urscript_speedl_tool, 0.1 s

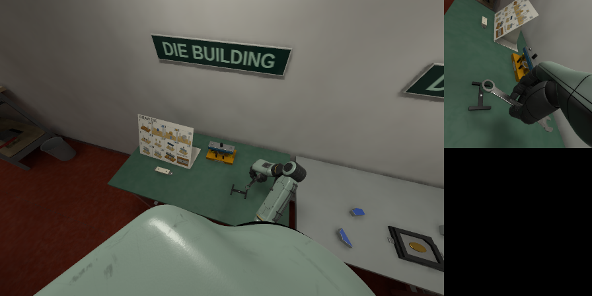R 193 760 380, -1 100 3, -66 -3 75, 12, tips 20 38 149, 31 69 150, 8 71 150, -13 52 68. Base. Head 47 52. Camera 918, 0 79 61, 100 0 0

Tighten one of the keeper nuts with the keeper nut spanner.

speedl(in_tool([-0.001, 0.176, -0.029, 0.01, -0.01, -0.70]), a=5)
rq_move(255)
set_thumb([0.000, 0.000, 0.000])
set_index([0.000, 0.000, 0.000])
set_middle([0.000, 0.000, 0.000])
set_ring([0.000, 0.000, 0.000])
set_base([0.000, 0.000, 0.00])
set_head([0.00, 0.00])
